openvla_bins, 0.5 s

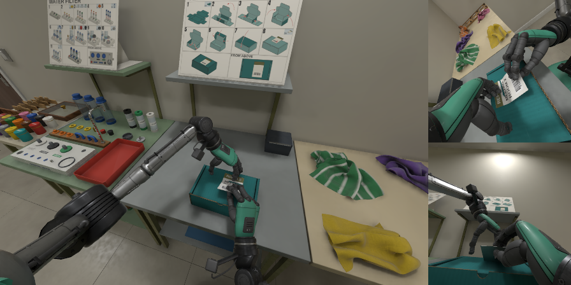R 53 158 511, -28 -41 87, 35 -89 -30, 1, tips 13 37 124, 23 53 124, 6 54 125, -11 43 56, -22 42 51. L 33 121 584, -13 75 65, -98 -20 4, 69, tips 15 -4 124, 21 -89 126, 4 -88 125, -12 -90 122, -28 -91 109. Base. Head 4 38. Camera 560, 0 -77 -64

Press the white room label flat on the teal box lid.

128 126 127 128 128 128 65 129 118 128 129 135 129 128 135 128 129 125 133 128 127 131 128 128 128 128 128 128 189 128 128 128 128 128 127 127 127 128 128 128 128 128 128 128 128 128 128 128 128
